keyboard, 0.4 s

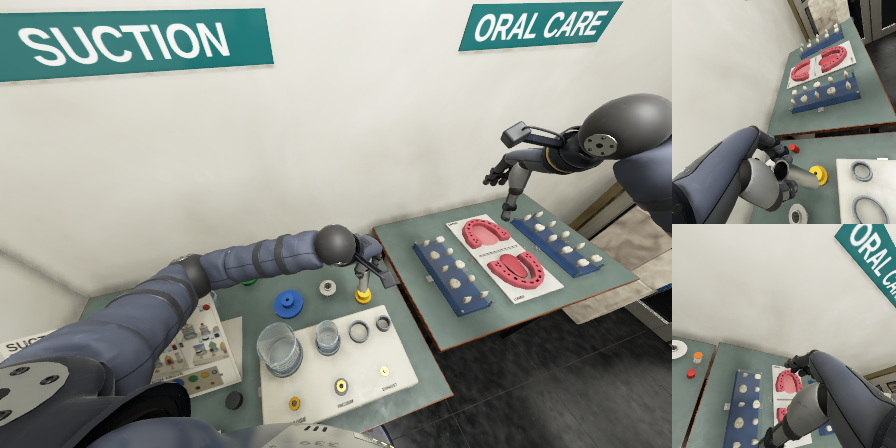R 350 313 375, -1 100 0, 18 0 98, 96, tips 15 -12 123, 21 106 124, 4 106 125, -13 107 122, -28 104 102. L 77 506 312, 0 100 0, -65 0 -76, 22, tips 15 -27 124, 24 -63 125, 6 -64 125, -10 -43 56, -22 -42 51. Base. Camera 1540, 0 73 68, 100 0 0

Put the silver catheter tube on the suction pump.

L> d49 f43 s51 e13 x15
